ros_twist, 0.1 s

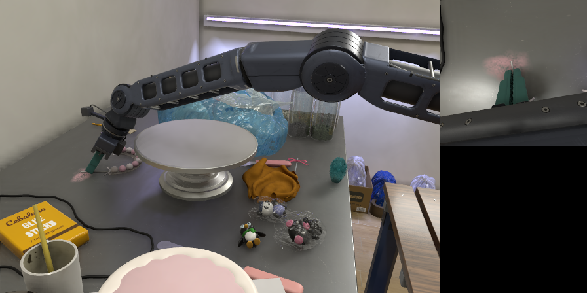R 187 1039 17, -17 50 -85, 95 31 0, 2. Camera -615 480 510, 88 22 -42, 26 -97 3

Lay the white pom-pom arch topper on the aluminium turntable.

twist: {linear: {x: 0.000, y: -0.001, z: 0.208}, angular: {x: -0.01, y: 0.01, z: 0.09}}
gripper: {position: 0.000}
